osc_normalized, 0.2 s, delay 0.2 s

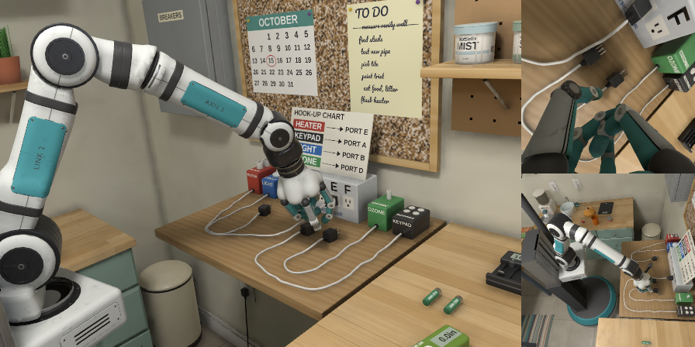R 562 -314 76, 37 -11 -92, -31 -95 0, 29, tips 0 -27 145, -20 7 93, 12 17 146, -12 16 147, 13 4 122. Camera -284 -790 522, 77 56 -32, 56 -82 -10

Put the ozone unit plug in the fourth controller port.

[0.104, -0.030, -0.075, 0.000, 0.000, 0.000, 0.64, 0.000, 0.000, 0.000, 0.000, 0.000, 0.000, 0.000, 0.000, 0.000, 0.000, 0.000, 0.000, 0.000, 0.000, 0.000]
